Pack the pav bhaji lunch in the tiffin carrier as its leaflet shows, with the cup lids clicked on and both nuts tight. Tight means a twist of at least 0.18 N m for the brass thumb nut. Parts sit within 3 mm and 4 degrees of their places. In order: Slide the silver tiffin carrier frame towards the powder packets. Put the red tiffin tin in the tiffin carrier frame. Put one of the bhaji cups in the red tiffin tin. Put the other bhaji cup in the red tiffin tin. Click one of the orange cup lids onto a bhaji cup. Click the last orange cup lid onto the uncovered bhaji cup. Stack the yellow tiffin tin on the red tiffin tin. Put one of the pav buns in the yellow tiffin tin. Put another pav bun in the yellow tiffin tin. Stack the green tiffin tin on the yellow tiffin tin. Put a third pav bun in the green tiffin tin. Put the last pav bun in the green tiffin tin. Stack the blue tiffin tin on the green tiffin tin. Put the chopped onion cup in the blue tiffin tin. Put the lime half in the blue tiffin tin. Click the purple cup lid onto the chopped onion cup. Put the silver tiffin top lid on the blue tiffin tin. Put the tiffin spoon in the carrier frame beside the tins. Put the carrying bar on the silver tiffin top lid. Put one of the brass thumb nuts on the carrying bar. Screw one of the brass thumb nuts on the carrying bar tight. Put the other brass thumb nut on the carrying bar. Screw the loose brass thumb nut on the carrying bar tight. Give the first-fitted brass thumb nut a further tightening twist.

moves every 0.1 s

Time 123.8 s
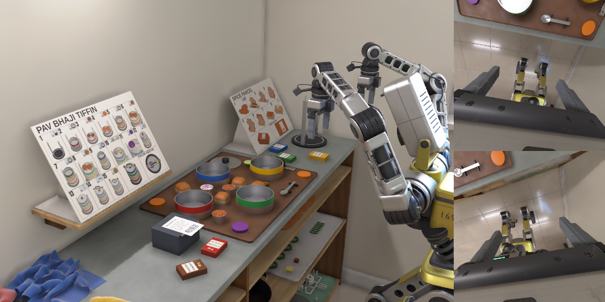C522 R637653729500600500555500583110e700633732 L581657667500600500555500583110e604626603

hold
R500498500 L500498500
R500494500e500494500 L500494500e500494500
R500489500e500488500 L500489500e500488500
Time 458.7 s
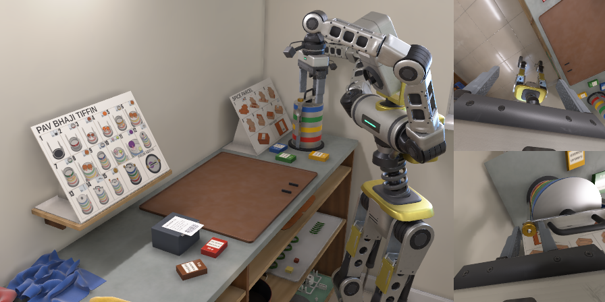C522 R610672845500600500441500419034e646616783 L563609616500600500474500597110e626579591

R500499500500491500500
R500499500500471500500
R500500500500455500500
R500500500500449500500
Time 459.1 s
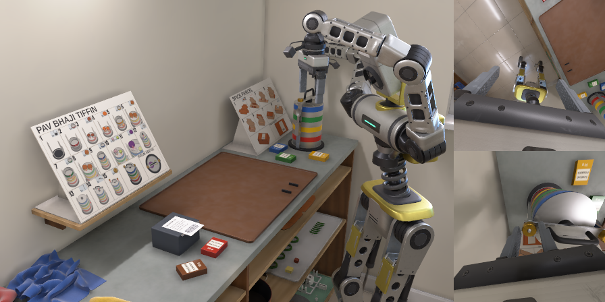C522 R610672845500600500477500403034e647618783 L563609616500600500474500597110e626579591

R500500500500448500500
R500500500500448500500
R500500500500449500500
R500500500501449500500e501503502
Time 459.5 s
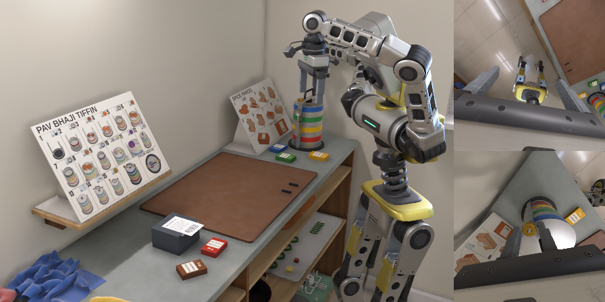C522 R610672845500600500553500415034e648622784 L563609616500600500474500597110e626579591

R500500500500448500500
R500500500500448499500
R500501500500448500500
R500500500500448500500
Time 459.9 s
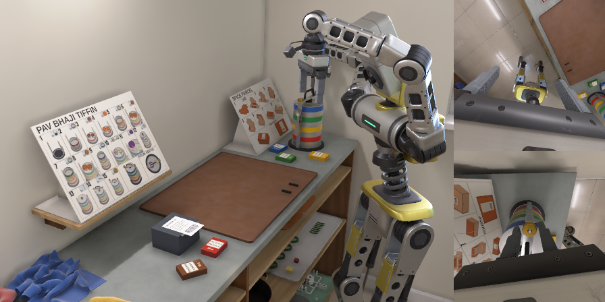C522 R610672845500600500598500479034e649624785 L563609616500600500474500597110e626579590

R500500500500449500500
R500500500500449500500
R500500501500448500500
R500500500500448500500e500501500
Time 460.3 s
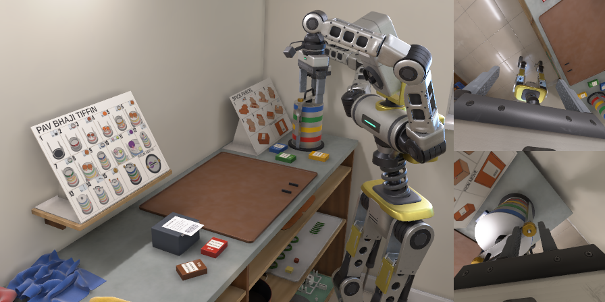C522 R610672845500600500589500546034e649627786 L563609616500600500474500597110e626579590

R500500500500449500500
R500499500501449500500
R500500500501448500500
R500500500500448500500
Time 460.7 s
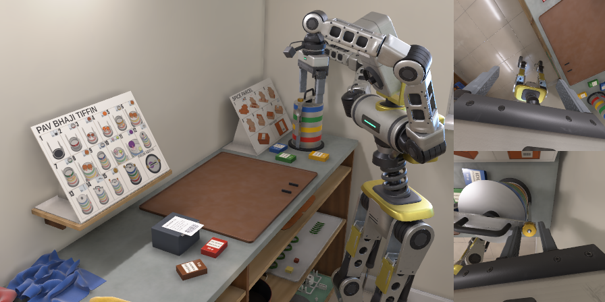C522 R610672845500600501530500596034e650628786 L563609616500600500474500597110e626579591

R500500500500448500500
R500500500500448500500
R500500500500449500500
R499500500500449500500
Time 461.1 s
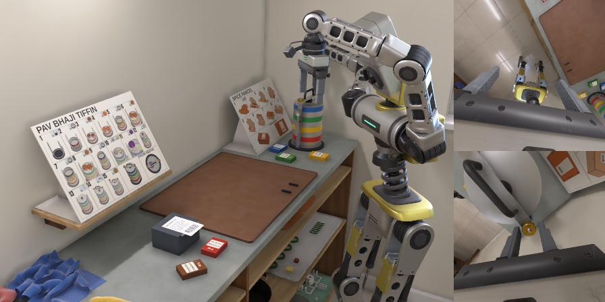C522 R610672846499600500444500583034e649630786 L563609616500600500474500597110e626579591

R500500500501448500500e501500500
R501500500501448500500
R501500500500449500500
R499500500500449500500
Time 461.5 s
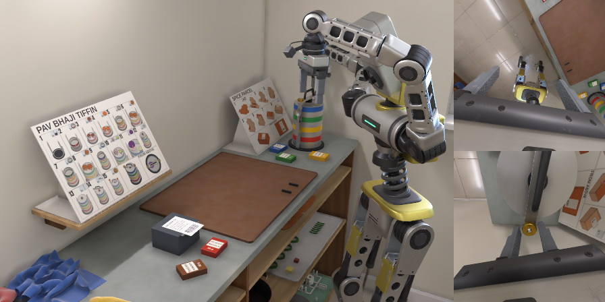C522 R610672845499600500404499528034e649631786 L563609616500600500474500597110e626579591

R499500500500456500500
R500500500500476500500
hold
hold
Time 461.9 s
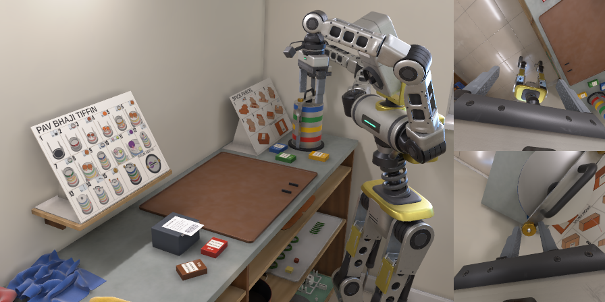C522 R610672845500600499403499477034e649631787 L563609616500600500474500597110e626579591

R500500500500501500466
hold
hold
hold
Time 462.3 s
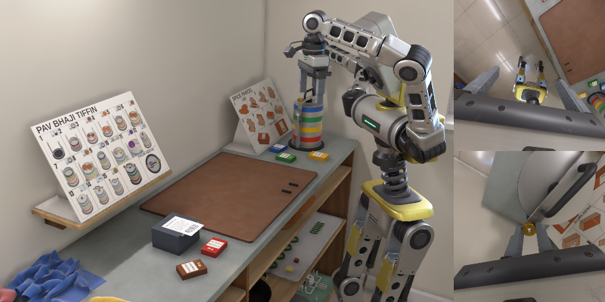C522 R610672845500600499402500478024e649631787 L563609616500600500474500597110e626579591

R500500500500508500500
R500500500500528500500
R500500500500545500500
R500500500500551500500e501496499
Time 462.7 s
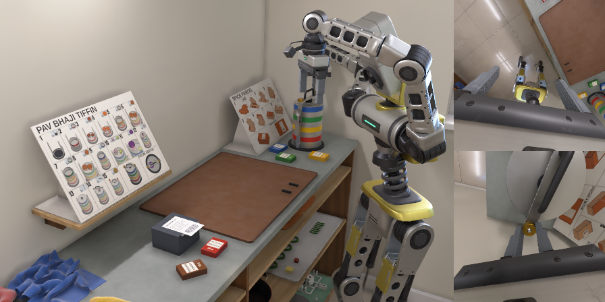C522 R610672846500600500401500517024e649631787 L563609616500600500474500597110e626579591

R500500500500552500500
R500500500500552500500
R499500500500551500500
R499500500500551500500
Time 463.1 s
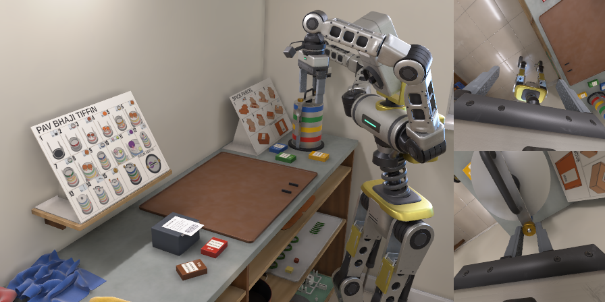C522 R610672845500600500443500582024e650630786 L563609616500600500474500597110e626579590

R499500500500552500500e499494499
R499500500500552500500
R499500500500552500500
R500500501500552500500
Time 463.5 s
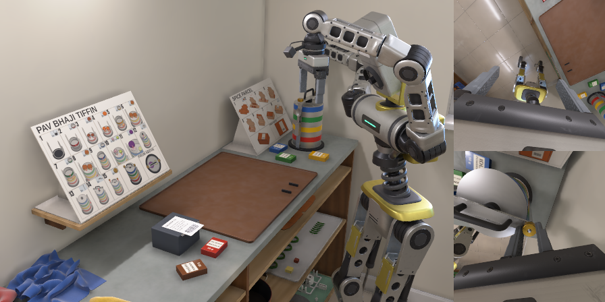C522 R610672845500600501519499598024e650628786 L563609616500600500474500597110e626579591

R500500501500551500500
R500500500500552500500
R500500500500552501500e499494500
R500500500500552501500
